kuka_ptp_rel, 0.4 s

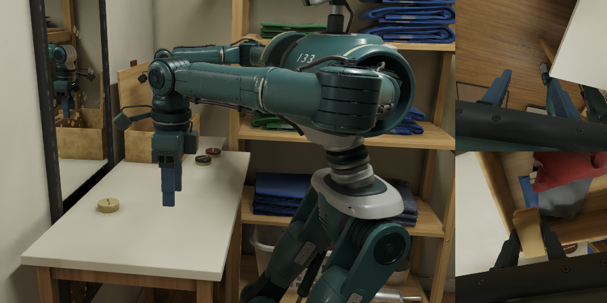R joints 61 88 -64 87 89 -88 20, 373 -568 157, -1 0 -100, -37 -93 1, 34. L joints 103 57 -99 107 -82 89 -148, 441 258 217, 0 -1 -100, -30 -95 1, 60. Torso joints 408. Base. Camera 527 1046 542, -22 -93 -30, -97 22 2

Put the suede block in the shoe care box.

R: PTP_REL {A1 -3.62, A2 1.96, A3 -2.67, A4 -4.32, A5 2.06, A6 6.14, A7 -6.65}
R: GRIP(29.3)
